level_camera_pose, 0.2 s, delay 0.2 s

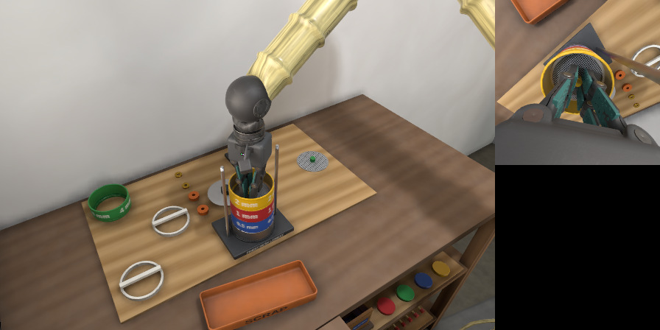R -7 592 607, 0 100 0, -91 0 41, 10. Base. Camera 748, -2 65 76, 100 3 0
R498648402500600500409500541010 B500500500

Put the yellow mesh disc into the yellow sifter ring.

R498648402500600500409500541034
